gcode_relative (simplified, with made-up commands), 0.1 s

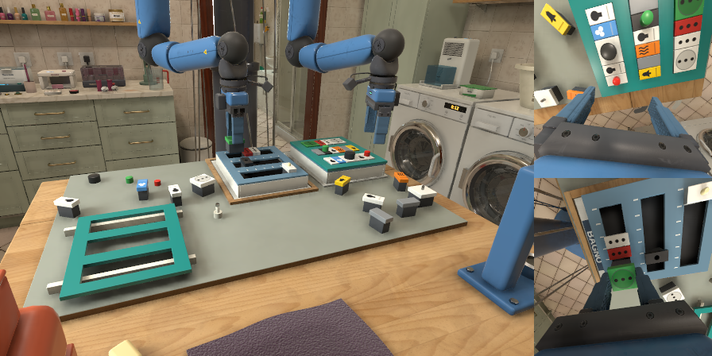R 282 -25 109, 0 0 -100, 98 21 0, 43. L 331 350 123, 0 0 -100, -98 17 0, 94. Base. Camera 1164 -70 386, -90 14 -41, 14 99 2

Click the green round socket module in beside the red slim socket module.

T1 G91 G1 X0.0 Y-0.3 Z-1.3 A0.0 B0.0 C0.0 S30.7
